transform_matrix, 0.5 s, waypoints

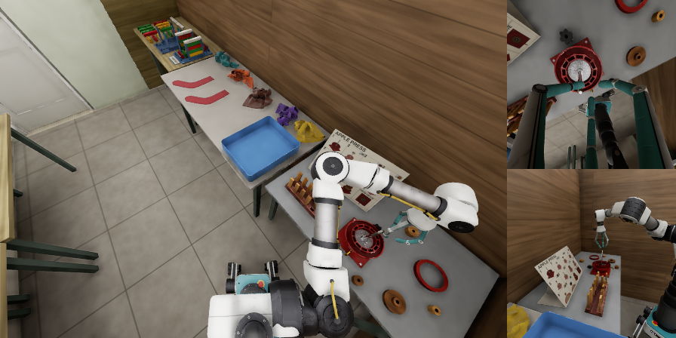R 257 -591 258, -15 6 -99, -91 39 16, 33, tips 0 -23 199, 20 11 199, -20 11 199. Base. Camera 116 -10 1049, 52 -1 -85, -3 -100 0
matrix: -0.391 -0.908 -0.149 0.257 -0.920 0.385 0.064 -0.591 -0.001 0.162 -0.987 0.258; gripper: 0.033; thumb: 0.000 -0.023 0.199; index: 0.020 0.011 0.199; middle: -0.020 0.011 0.199
base: 0.000 0.000 0.000

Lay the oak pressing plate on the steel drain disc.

matrix: -0.385 -0.923 -0.012 0.089 -0.923 0.385 0.003 -0.635 0.002 0.012 -1.000 0.161; middle: -0.019 0.011 0.199
